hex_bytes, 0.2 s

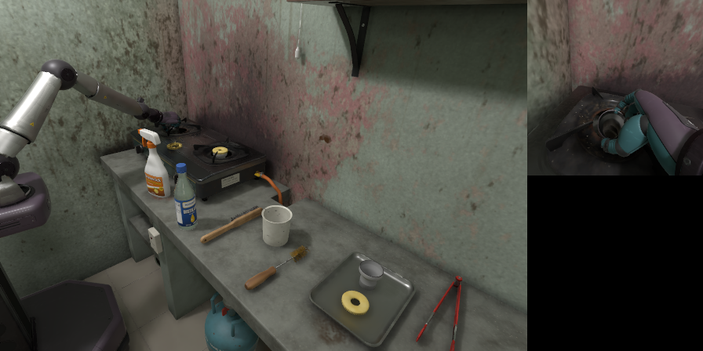R -458 492 1446, -3 82 57, 81 -31 50, 37, tips 16 10 124, 15 79 125, 6 46 63, -10 43 56, -22 42 50. Base. Camera 636, 1 47 88, 100 -3 0

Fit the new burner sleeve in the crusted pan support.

7EB82D8248C07F786FC3A800800800800800800800800800800800800800800800800800800
